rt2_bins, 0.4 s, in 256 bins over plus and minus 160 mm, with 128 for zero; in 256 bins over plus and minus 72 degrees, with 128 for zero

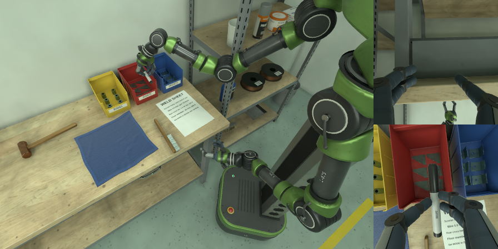R 777 -239 1086, 21 -23 -95, -73 -69 1, 10, tips 0 -15 145, 12 12 147, -12 13 147. L 379 2 845, 69 -62 -38, 70 70 13, 70, tips 0 44 145, 12 -43 146, -12 -43 146. Camera 373 596 1781, 13 -60 -79, -98 -21 0

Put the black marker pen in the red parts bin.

0 160 116 65 127 127 130 255 128 128 128 128 128 128 128 128 128 128 128 128 128 128 128 113 128 128 128 128 128 128 128 128 128
